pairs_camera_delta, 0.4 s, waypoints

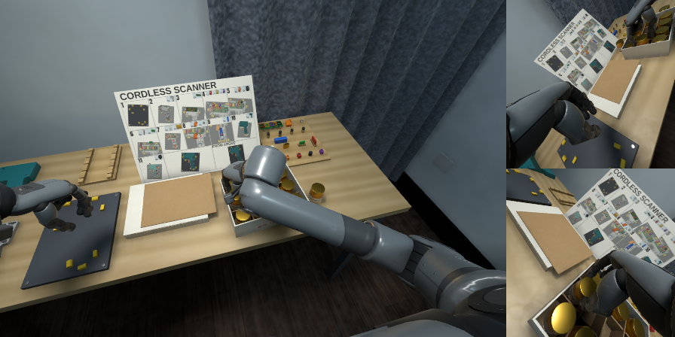R -46 72 647, 2 67 74, -58 -60 56, 20, tips 16 22 123, 26 71 125, 6 45 64, -14 43 56. L -390 110 504, 0 69 73, -29 69 -66, 20, tips 16 -29 123, 25 -65 125, 6 -65 125, -13 -40 67. Base. Camera 611, 0 -67 -74

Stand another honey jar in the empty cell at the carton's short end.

R: position x=+0 y=+16 z=+17 rotation rx=+0.1 ry=+0.0 rz=+0.0 grip=-15 thumb thumb_x=+5 thumb_y=+24 thumb_z=-6 index index_x=-2 index_y=-23 index_z=-7 middle middle_x=+0 middle_y=+0 middle_z=+0 ring ring_x=+0 ring_y=+0 ring_z=+0 | L: position x=+0 y=+0 z=+0 grip=-1 thumb thumb_x=+0 thumb_y=+0 thumb_z=+0 index index_x=+0 index_y=+0 index_z=+0 middle middle_x=+0 middle_y=+0 middle_z=+0 ring ring_x=+0 ring_y=+0 ring_z=+0 | base forward=+0 left=+0 turn_left=+0.0
